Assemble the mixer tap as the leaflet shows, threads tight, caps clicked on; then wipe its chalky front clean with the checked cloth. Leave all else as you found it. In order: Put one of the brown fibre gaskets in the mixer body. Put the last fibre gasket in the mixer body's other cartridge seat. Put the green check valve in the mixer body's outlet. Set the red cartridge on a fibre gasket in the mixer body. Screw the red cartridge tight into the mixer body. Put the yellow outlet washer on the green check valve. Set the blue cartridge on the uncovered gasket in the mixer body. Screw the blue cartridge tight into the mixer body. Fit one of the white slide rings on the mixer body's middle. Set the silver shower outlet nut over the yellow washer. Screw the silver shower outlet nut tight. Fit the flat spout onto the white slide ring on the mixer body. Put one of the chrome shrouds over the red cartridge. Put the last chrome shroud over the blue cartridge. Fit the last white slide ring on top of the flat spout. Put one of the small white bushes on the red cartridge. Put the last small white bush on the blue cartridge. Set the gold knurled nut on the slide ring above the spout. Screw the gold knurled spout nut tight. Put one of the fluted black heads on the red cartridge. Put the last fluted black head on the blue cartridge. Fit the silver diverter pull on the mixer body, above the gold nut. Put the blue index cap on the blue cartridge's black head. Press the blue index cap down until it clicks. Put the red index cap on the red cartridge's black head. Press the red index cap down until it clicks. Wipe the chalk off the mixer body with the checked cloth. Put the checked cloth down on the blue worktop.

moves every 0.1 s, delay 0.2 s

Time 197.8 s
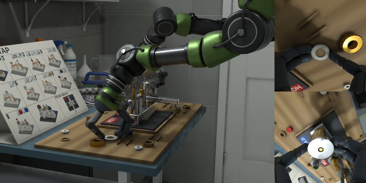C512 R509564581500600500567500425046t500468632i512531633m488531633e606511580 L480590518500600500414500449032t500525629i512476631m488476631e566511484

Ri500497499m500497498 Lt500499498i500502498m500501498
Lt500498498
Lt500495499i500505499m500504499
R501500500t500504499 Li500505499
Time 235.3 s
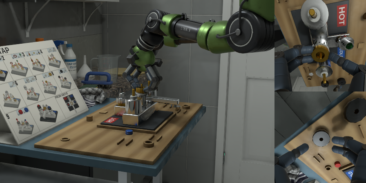C512 R505581636500600500564500423050t500466631i512533632m488533632e595509589 L502565564501600499418501557030t500526629i512478631m488479630e570511486

L500499500500432501500
L500499500500427501500t500502500
L500499501500425502500t500501500i500498500m500497500
L500498500499424501500t500496501i500505500m500504501
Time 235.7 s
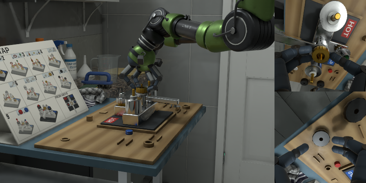C512 R505581636500600500564500423050t500466631i512533632m488533632e595509589 L502565563501600500400501504037t500529629i512474631m488475630e568511490

L500498500499424501500
L500498499499438500500t500496500m500505500
Lt500499500i500500499m500501500
L501499499499497500500t500494497i500503498m500503498
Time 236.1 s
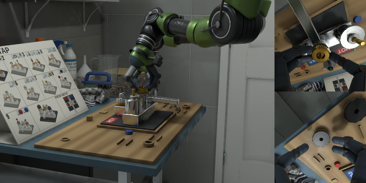C512 R505581636500600500564500423050t500466631i512533632m488533632e595509589 L502565564500600501430501429032t500527630i512477631m488477631e562507501

L501499499499531500500t500489494i500507496m500507496
L502499499500556500500t500487493i500510496m500509495
L501499499500569500500i500509497m500507497
L501498498500574500500i500510497m500509497
